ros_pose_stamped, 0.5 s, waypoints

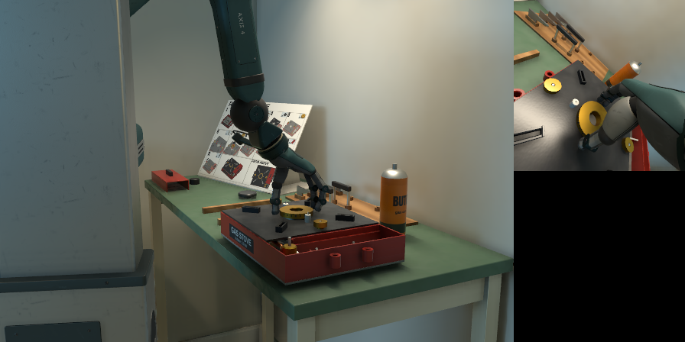R 215 -411 88, 1 1 -100, 30 -95 -1, 80, tips 15 -1 124, 21 95 126, 4 95 125. Base. Camera -884 -232 383, 98 -9 -19, -9 -100 -1
pose: {position: {x: 0.2151, y: -0.4114, z: 0.0875}, orientation: {x: -0.988, y: -0.153, z: -0.006, w: 0.004}}
gripper: {position: 0.0804}
thumb: {thumb_x: 0.0148, thumb_y: -0.0007, thumb_z: 0.1244}
index: {index_x: 0.0214, index_y: 0.0948, index_z: 0.1256}
middle: {middle_x: 0.0040, middle_y: 0.0946, middle_z: 0.1252}
base: {forward: 0.0000, left: 0.0000, turn_left: 0.000}

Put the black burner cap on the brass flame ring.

pose: {position: {x: 0.2149, y: -0.4110, z: 0.1156}, orientation: {x: -0.989, y: -0.148, z: -0.006, w: 0.004}}
gripper: {position: 0.0802}
thumb: {thumb_x: 0.0148, thumb_y: -0.0004, thumb_z: 0.1244}
index: {index_x: 0.0213, index_y: 0.0949, index_z: 0.1255}
middle: {middle_x: 0.0040, middle_y: 0.0945, middle_z: 0.1252}
